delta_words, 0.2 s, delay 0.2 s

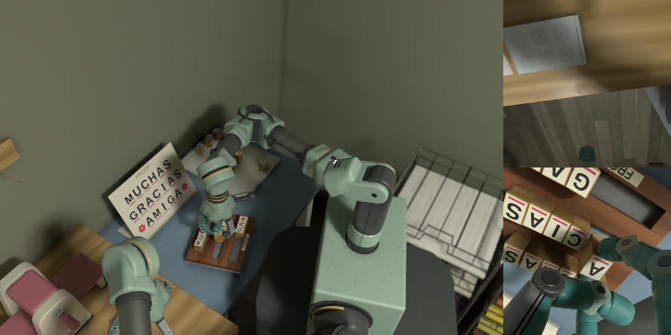R -92 1075 766, -1 100 1, -25 1 -97, 28, tips 0 27 106, 18 9 147, -17 9 147. L -203 913 411, 0 100 0, 23 0 97, 142, tips 0 82 147, 71 -41 147, -71 -41 147. Base. Camera 1161, 0 73 68, 100 0 0

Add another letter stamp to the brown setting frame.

R right 1 down 29 away 2 tipaway 0 close 15t500500500i489499496m511499496 L right 0 tipaway 0 B500500500
